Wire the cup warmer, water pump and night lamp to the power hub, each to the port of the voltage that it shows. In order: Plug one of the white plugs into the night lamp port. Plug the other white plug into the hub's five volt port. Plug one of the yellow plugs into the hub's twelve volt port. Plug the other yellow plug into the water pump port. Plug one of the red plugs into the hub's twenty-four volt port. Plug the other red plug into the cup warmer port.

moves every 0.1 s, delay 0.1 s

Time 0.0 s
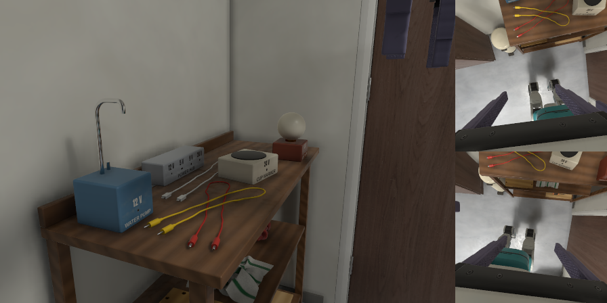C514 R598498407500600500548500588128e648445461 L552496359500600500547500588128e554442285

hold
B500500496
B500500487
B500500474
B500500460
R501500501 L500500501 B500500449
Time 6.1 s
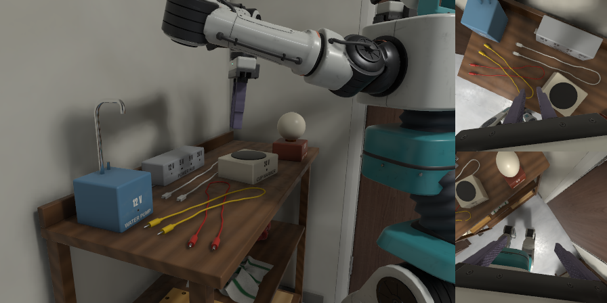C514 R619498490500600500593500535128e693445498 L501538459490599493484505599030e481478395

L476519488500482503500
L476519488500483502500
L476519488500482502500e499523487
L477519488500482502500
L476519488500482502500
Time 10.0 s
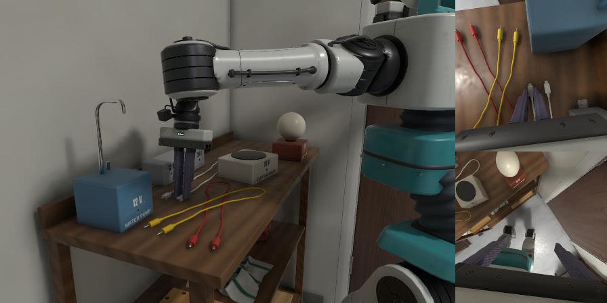C514 R619498490500600500593500535128e693445498 L468579440493598483408500539013e482501378

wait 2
R496502505499500500460 L500487501
R490504511498500500460 L501474504
R485507517496500501460 L502471516500501500500
R481508522496501502500 L503475529500503500500
R480509524496501502460e484506511 L504480542500504500500
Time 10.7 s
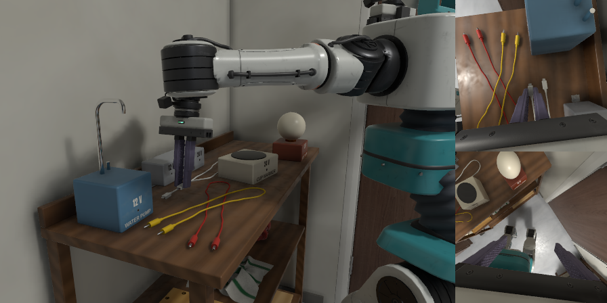C514 R615500495499600495594502535114e688448502 L469569445493598484408500540013e480497383

R479509524496500501460e483506510 L505484550500504500500e492476549
R479509523495500501460e482507511 L505486552500504500500e495479552
R479509523495501501460 L507487552500505500500e500480550
R480509523496501502460 L510487552501506500500
R480509524496500502476 L514489551501508500500
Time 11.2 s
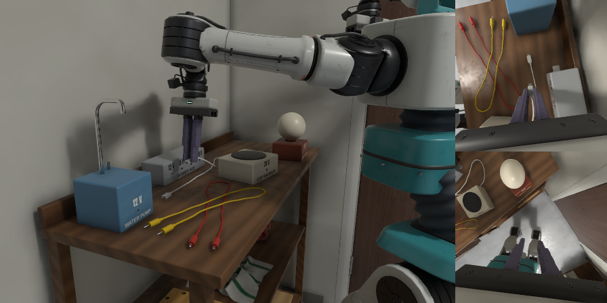C514 R604505507498599487594507534024e680451507 L472561469492598483412500547013e478486406

R480508524496500502500 L519492550501509500500
R479509523496501501500 L523495549501510500500
R479509523496501501500e476508507 L527498547501511500500
R480508523496501501500 L531499545501512500500
R481508521496501502500 L532500543500513500500
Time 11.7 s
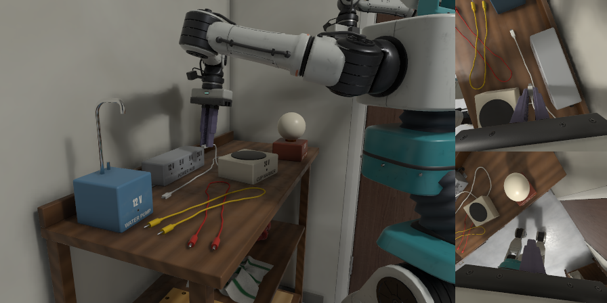C514 R592510521495597477594512532000e665458513 L485557498489598486422500563013e487481436

R483508519497500502500 L532500543500513500500
R487505515498500501500 L533501543501513500500e525499538
R491503510 L531501540501512500500e526500534
R495502505 L519500524501508500500e517501522
R498501501500500501500 L507500508
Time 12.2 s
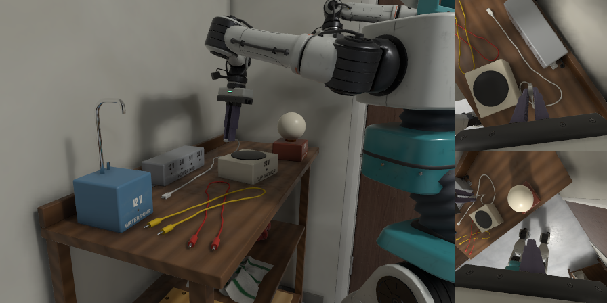C514 R585513529493596473594515531000e656462515 L502557520486598488439501579013e499481455

hold
hold
hold
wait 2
L501500500 B500500501
R499500500 L503500500 B502500505
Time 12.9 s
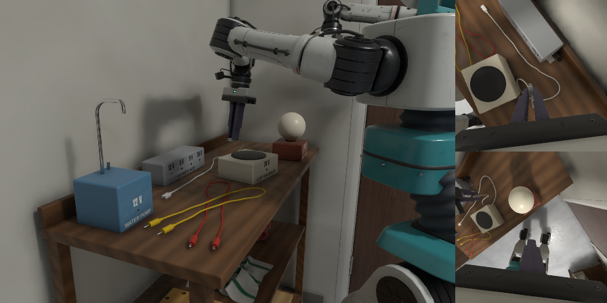C514 R585513529493596473594516531000e656463515 L503557521486598489440500580013e499481455

R496500499500499500500 L506500498500501500500 B506500509
R493500498 L508500496500502500500 B510500514
R492501498500498499500 L510500496 B512500517
R493501498 L512500497499502500500 B513500519
R495500499500499500500 L514500499499503500500 B513500519
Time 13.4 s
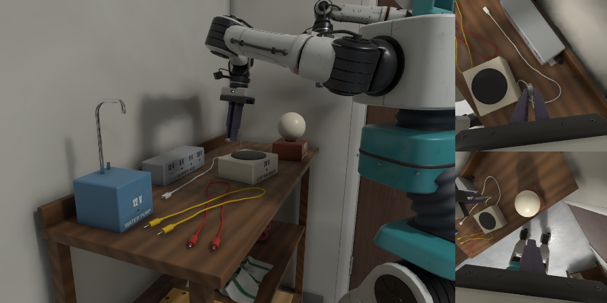C514 R577513531495596472592516536000e648463519 L501557518486598489438500579013e496480453

L515500501500503500500 B512500518
L515500503500503499500 B510501515
R503500500 L513500505500503499500 B507501511
R505500501500501500500 L511500506500502500500 B504500507
R508499503500502500500 L509500507500502500500
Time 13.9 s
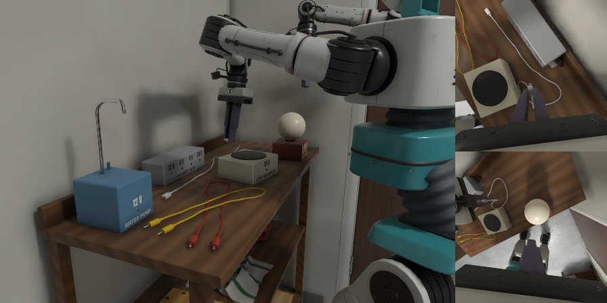C514 R566513533497596472589516543000e638463527 L500557518486598489438501578013e493480453

R508499503500502500500 L507500507500502500500
R506500503 L505500506
R503500501500501500500 L502500504501501500500
hold
hold
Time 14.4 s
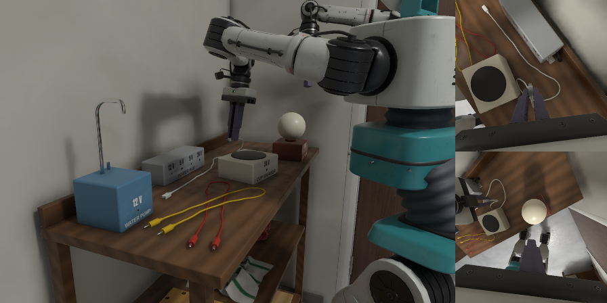C514 R569513534496596472590516540000e641463528 L503558521486598489440500580013e495481456

hold
R493505506498502501500 L507501505500507500500
R486511511496503502500 L514501509500514500500
R483515515494504502500 L518501511500518500500
R482516515494505503500 L519501510500518500500
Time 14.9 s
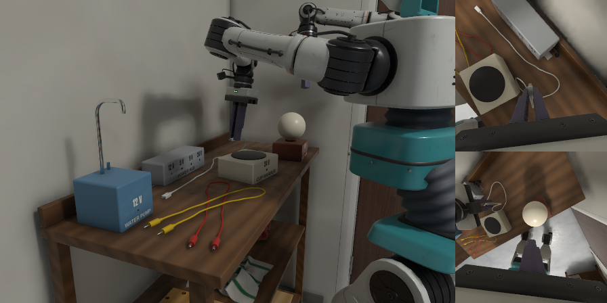C514 R565516538493595468591519537000e635467528 L506558523485598491451500587013e497481458

R483517512496504503500 L523501508500518500500
R486517509497503502500 L527501504500518500500
R490517505498502501500 L533500499500518500500e506494504
R494518501499501501500 L537499495500518500500
R497517498 L541499491500518500500
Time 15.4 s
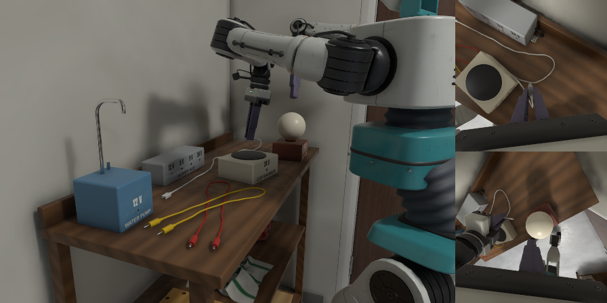C514 R558524543488592462592524530000e629474528 L519558526482598497480500598013e500480460

R498516497500501500500 L543499489500519499500
R499509498 L544499488500518499500
R500503499 L545499489499518499500
L546499489499518500500e516493511
L548500490500518500500
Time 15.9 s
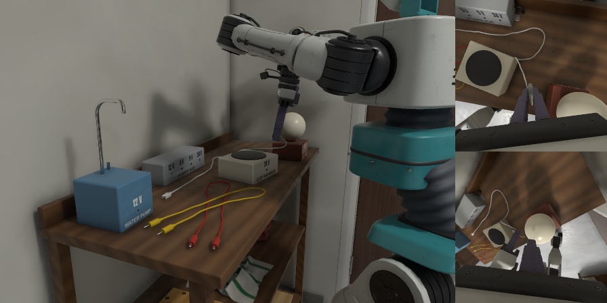C514 R557531541488591461592525529000e630477530 L545557519482598503519500598013e506477465

L550503494500516500500
L550506500500513499500
L549510508500508499500
L545513515500504499500
L533516518e534510518
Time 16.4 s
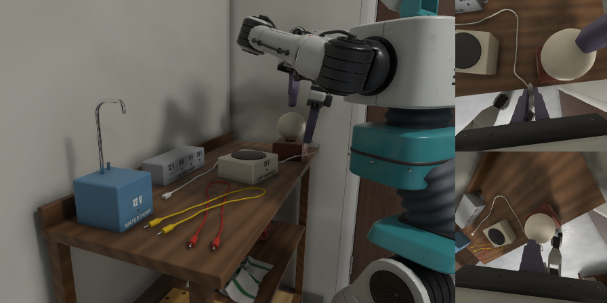C514 R557530542488591462592525529000e630477530 L569560518484598507540500591013e518478473

L521517519
L511517520
L505517519
L502516518
L501514516
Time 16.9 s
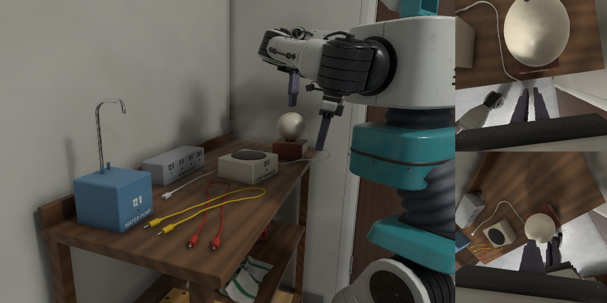C514 R557530542488591462592525529000e630477530 L580569528484598507541500591013e532485480

L500509510
hold
hold
hold
hold
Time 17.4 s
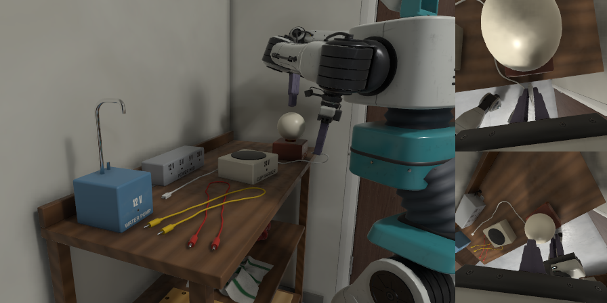C514 R557530542488591462592525529000e630477530 L581573532484598508542500591013e535488481

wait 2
R499507498
R499514496 L499500501500500501500
R499514497 L495499506
R500510499 L491498510500500502500
R500509500 L491499508
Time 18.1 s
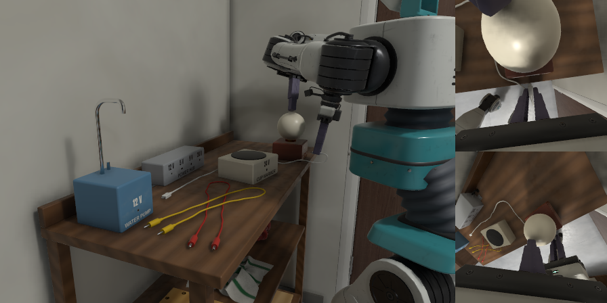C514 R557535540488591461592525529000e631479531 L579573534483598508541500591013e535489482

R500511500 L493500505
R500512500 L493501504
L493501504
L492501504
L490500505
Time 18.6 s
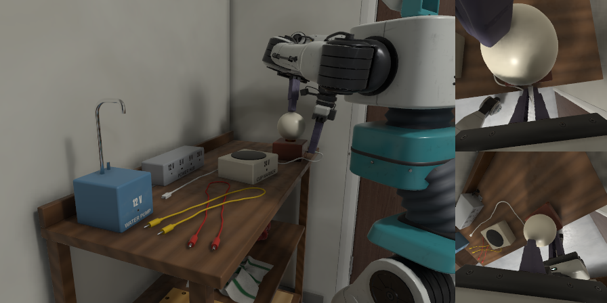C514 R557535540487591462592526529000e632479531 L576573536482598508542500591013e534489481

hold
L491500504501499502500
hold
hold
L491500505
L490500505
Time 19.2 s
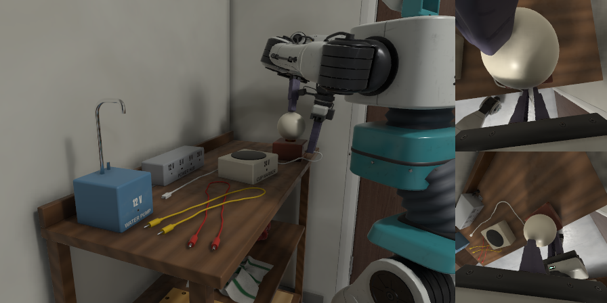C514 R557535540486591462592526529000e632479531 L575572536484598507542500591013e533489481

hold
hold
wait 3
L495500503
L499500501
L503500499
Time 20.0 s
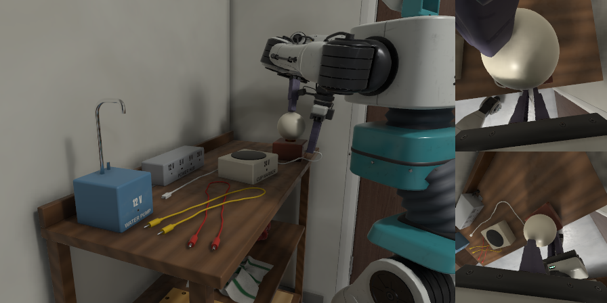C514 R557535540487591462592526529000e632479531 L575572536483598508541500591013e534489481

L506500497
L506501498
L501503500
L497503502
L494502503e498497499
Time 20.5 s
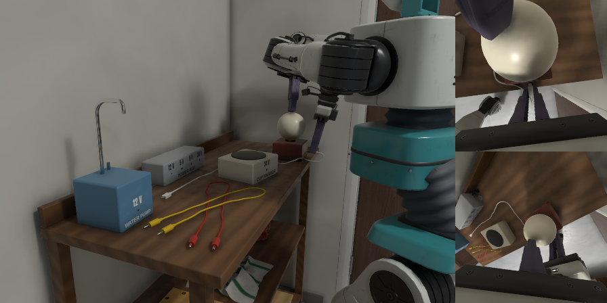C514 R557535540487591462592525529000e632479531 L577573535481598508541500591013e535489482

L493501504
L493500504
L490500505
L487500507
hold
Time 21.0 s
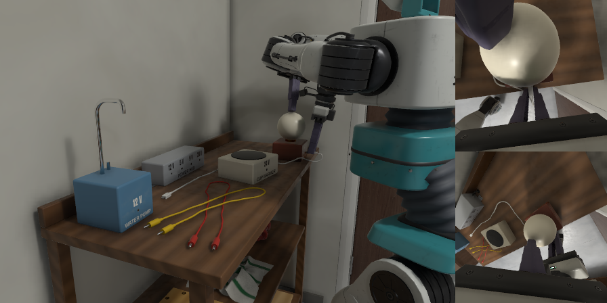C514 R557535540486591462592526529000e632479531 L576573536484598507542500591013e533489481

L487501507
hold
hold
L491501505
L495500503
L500500501
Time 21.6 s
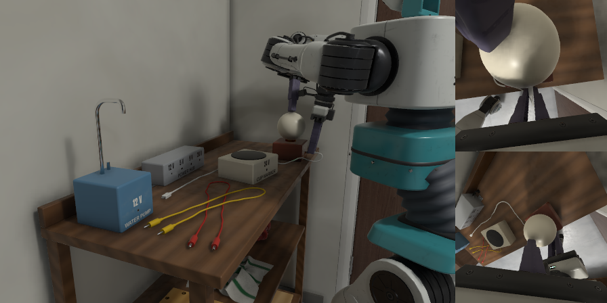C514 R557535540487591462592526529000e632479531 L576573536483598507542500591013e534489481

L503499499
L504498499
L502498501
L498498502
L495500503
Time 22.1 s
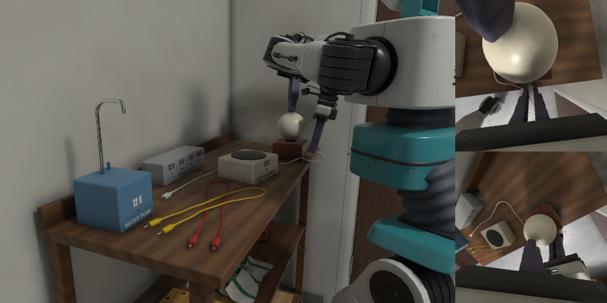C514 R557535540487591462592525529000e632479531 L577572536481598508541500591013e535488481

L493501503
L493501504
L490501505
L487501506
L486501507
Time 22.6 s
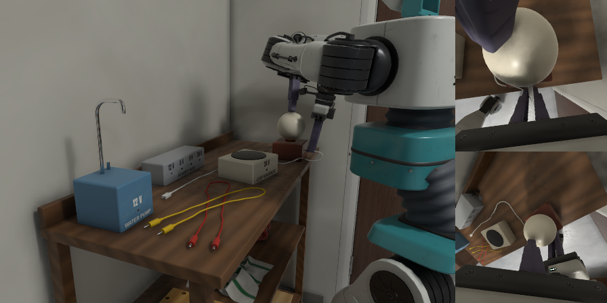C514 R557535540486592462592526529000e632479531 L576572536484598507542500591013e533489481

hold
hold
L492501504
L497501502
L502500499
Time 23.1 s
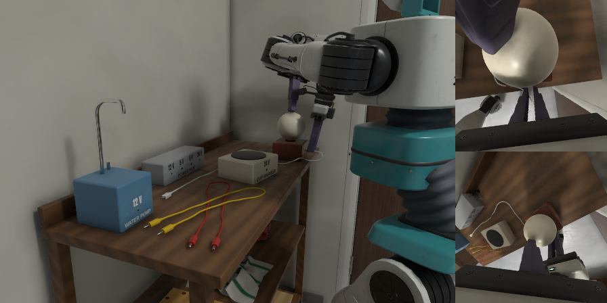C514 R557535540486591462592526529000e632479531 L576572536484598507542500591013e533489481

L506500497
L506502498
L502503501
L497503502
L495502503
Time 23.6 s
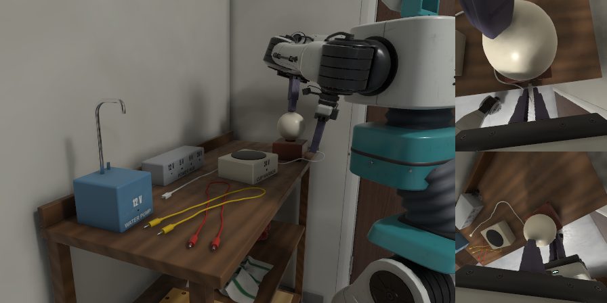C514 R557535540487591462592525529000e632479531 L577572535481598508541500591013e535489482

L493502503
L493501504
L492501504
L490501505e499497500
L489501506
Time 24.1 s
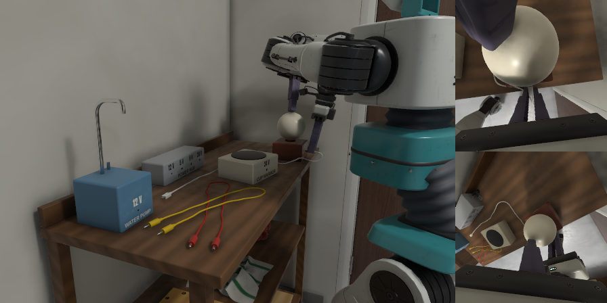C514 R557535540487591462592526529000e632479531 L576572536483598507542500591013e534489481

hold
hold
hold
L488500506
L485500507
L485500507
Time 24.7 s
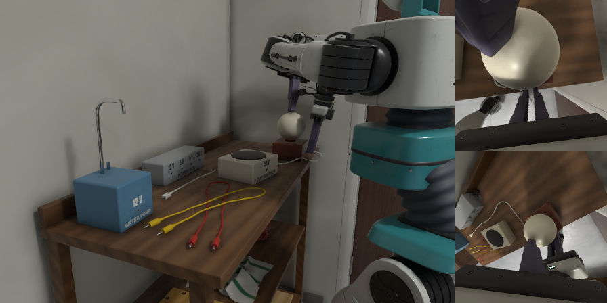C514 R557535540486591462592526529000e632479531 L574572537484598507542500591013e533489481

hold
hold
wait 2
L493500504
L498500501501499503517
L499500501
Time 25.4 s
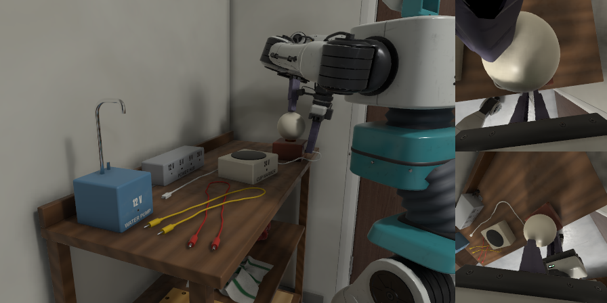C514 R557535540487591462592526529000e632479531 L574573537483598507542500591013e533489481

hold
hold
R500509500 L501499500
R501495503 L504489499
R502479506 L505478496
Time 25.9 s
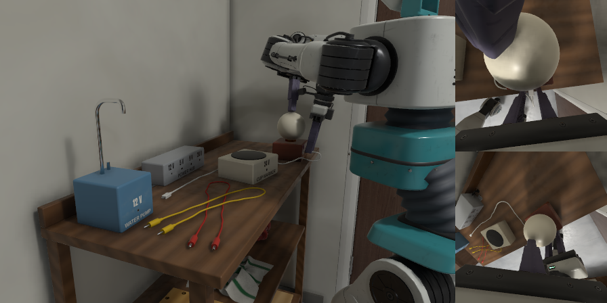C514 R557535541488592462592524529000e631479531 L575570537482598508541500591030e534488481

R502469506 L502474488500497500500
R501474504 L497476477500494500500
R500487503 L488484465500490500500e476481488
L481491456500487500500e468481483
L477495452500485500500e466486481
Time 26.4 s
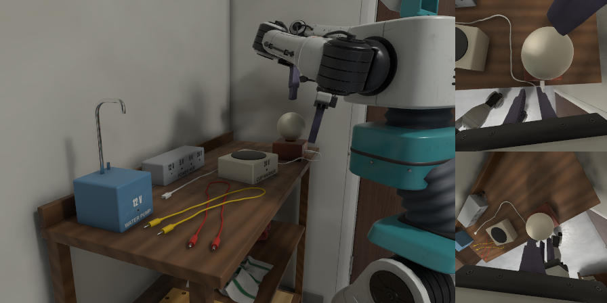C514 R558524543488591461592525529000e628475528 L571560522481598506529499596030e523478476

L476496451499485500500e466489479
L474496452499485499500e467489476
L471496453499484500500
L469497455499484500500
L466498457499484500500
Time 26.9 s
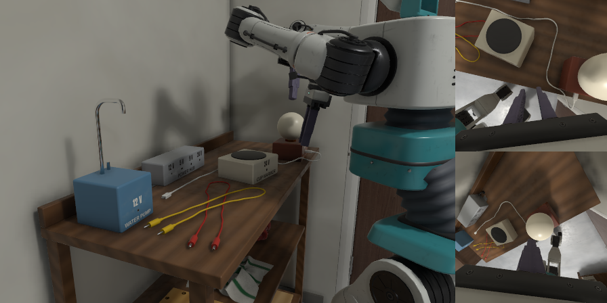C514 R558524543488591461592525529000e628475528 L558557499480598502504499600030e508473465

L463499459499483500500
L462499460499483500500
L461500462499483500500e469500456
L459500464499483500500e472502452
L458500466499483500500e474506448
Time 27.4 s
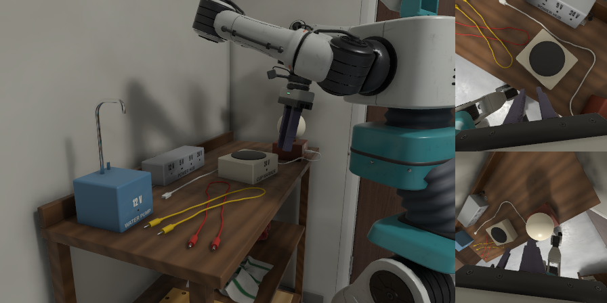C514 R558524543488591461592525529000e628475528 L537556478482598497473498596030e490472444

L457501467499483500500e477511445
L455501469499483500500e481514443
L454501471499483500500
L454502473499483500500
L452503475499484501500
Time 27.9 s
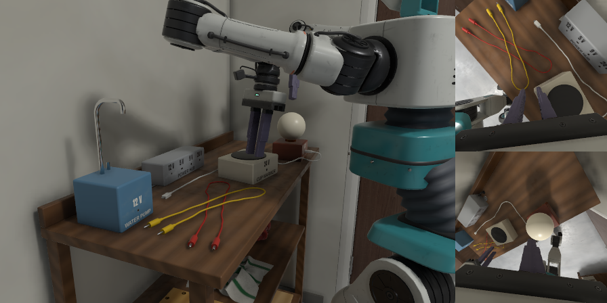C514 R558524543488591461592525529000e628475528 L511557460486598490442499581030e477481407

L451503477499484501500
L450504480500484501500
L448505484500484501500
L447506486499485500500
L447506489499485500500
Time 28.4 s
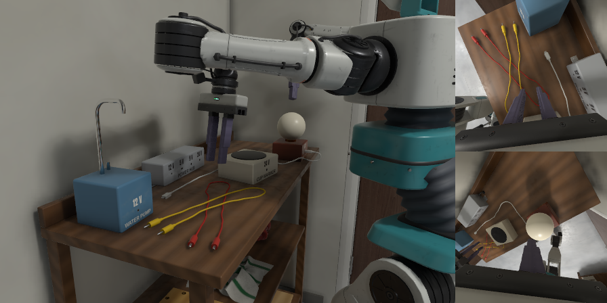C514 R558524543488591461592525529000e628475528 L487559451489599487422500563030e477490388

L447507491499485501500
L448508492500486501500
L452510493500488501500
L467516494500492501500
L483521496500496501500
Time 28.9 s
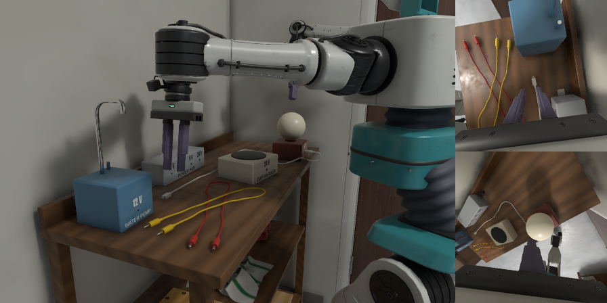C514 R558524543488591462592525529000e628475528 L461563447494599484409501541030e478494384

L493515498
L498506500
hold
hold
hold
hold
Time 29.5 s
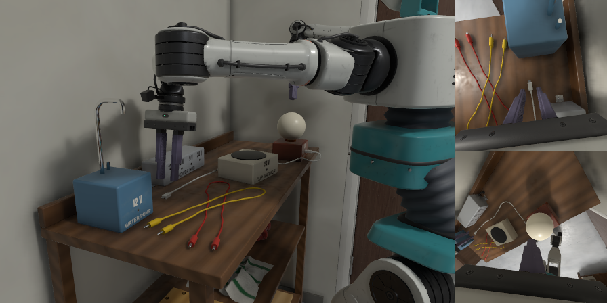C514 R558524543488591462592525529000e628475528 L458568446493598484408500540030e478495384

hold
L500508497
L499516495
L499519495
L499516497500499500500
L500514498
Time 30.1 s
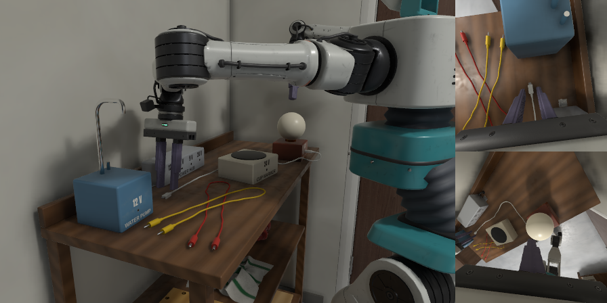C514 R558524543488591462592525529000e628475528 L458575445493598484408500539030e478496383

L500512499
L500507500
hold
hold
L500500500500500500470
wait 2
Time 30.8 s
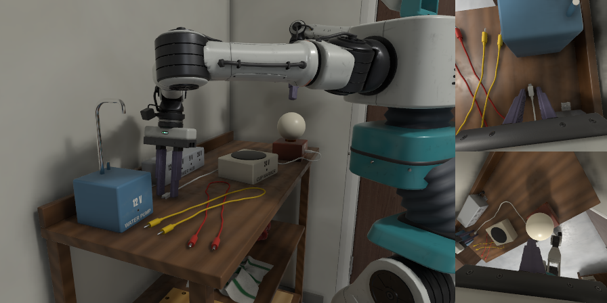C514 R558524543488591462592525529000e628475528 L458579444493598484408500539030e478496384

hold
hold
hold
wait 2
L500488501
L501476502500502500500
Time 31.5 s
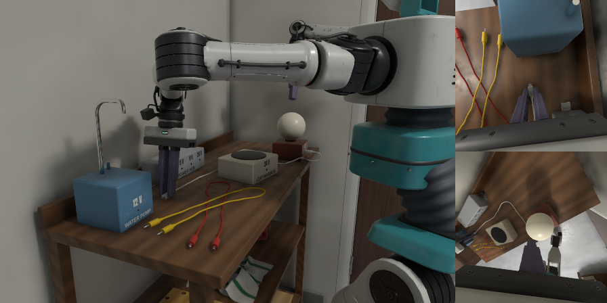C514 R558524543488591461592525529000e628475528 L458578444493598484408500539013e478496384

L507475508500508500500
L512482514500513500500
L514490519500517500500
L515497520499518500500
L515500519500518500500e497493515
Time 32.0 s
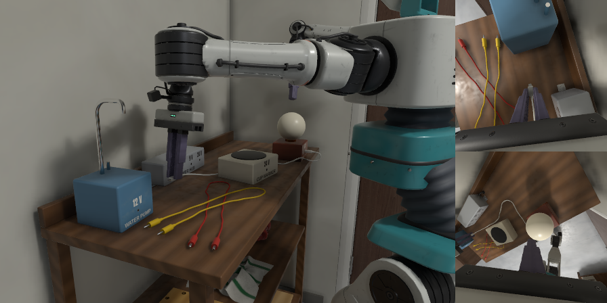C514 R558524543488591461592525529000e628475528 L463569451490598486418500557013e478495385

L513500518500518500500e498491511
Re501497499 L512500516500518499500e499494510
L511500515500518499500
L511500514501518500500
L510500513501518500500
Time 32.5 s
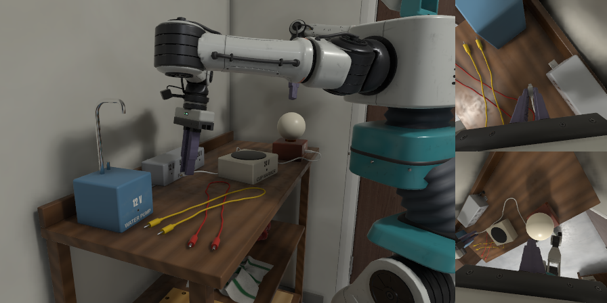C514 R558524543488591462592525529000e628474528 L470569460486598489442500582013e476491392

L509500513500518500500
L509500512500518500500
L508500511500518500500
L508500511500518500500
L508500511500518500500
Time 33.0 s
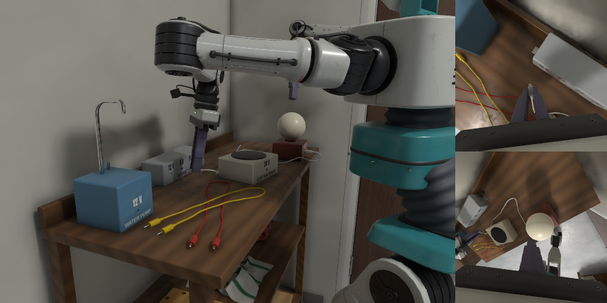C514 R558524543488591462592525529000e628474528 L475569467482598496477500597013e476491397

L507500510500518499500
L506500509500518499500
L506500508500518500500e500497501
L505500507500518500500e500497500
L504499506500518500500e500499499
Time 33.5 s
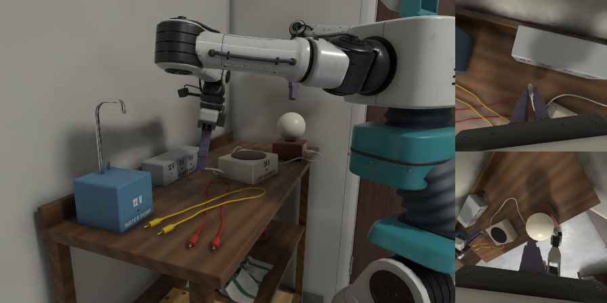C514 R558525543488591461592525529000e628475528 L479569471482598501507500600013e476490398

L503500506500517500500e500499498
L501502505500517500500
L495503507500516500500
L488506509500514500500
L484508510500508500500
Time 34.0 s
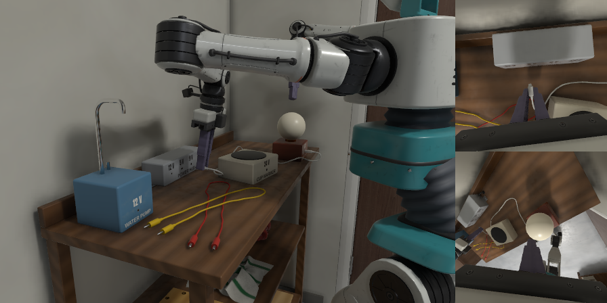C514 R558524543488591462592525529000e628475528 L478569475484598506538501592013e476490398

L483508508
L489505505
hold
hold
hold
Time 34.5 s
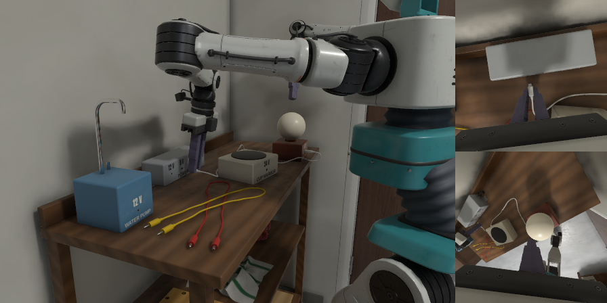C514 R558524543488591462592525529000e628475528 L473572478484598507543501591013e475491400

hold
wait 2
L495500506501500501500
L490501510
L490501509501500501500
L493500505
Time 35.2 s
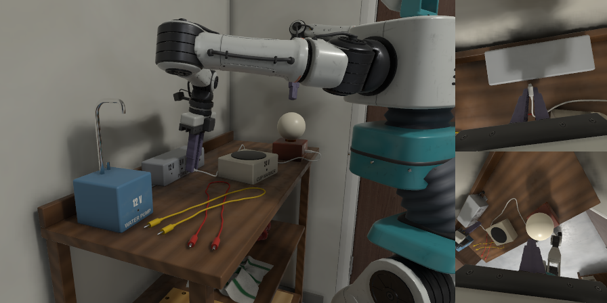C514 R558524543488591462592525529000e628475528 L470572480483598508542500591013e475490402

L494500503
L494500503
L493500503
R500500500 L491500504
L491500504
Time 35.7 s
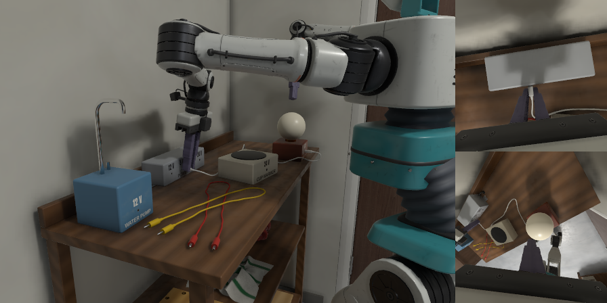C514 R558524543488591462592525529000e628475528 L468572482484598507543500590013e475490403

hold
hold
L489500505
L486500507
hold
